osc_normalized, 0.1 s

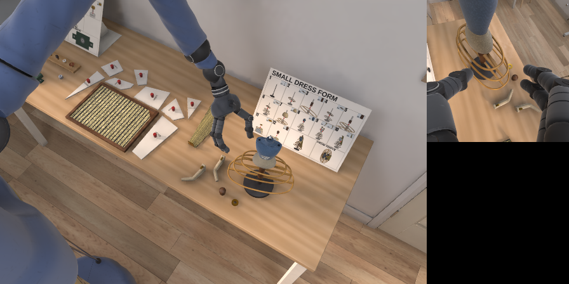R -164 -859 998, -64 17 -75, 19 98 6, 90, tips 0 -57 177, 15 56 179, -15 55 178. Base. Camera -601 -327 2087, 38 -36 -85, -69 -73 0

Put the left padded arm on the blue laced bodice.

[0.048, -0.030, -0.091, 0.015, -0.044, -0.111, -0.19, 0.000, 0.000, 0.000, 0.000, 0.000, 0.000, 0.000, 0.000, 0.000, 0.000, 0.000, 0.000]
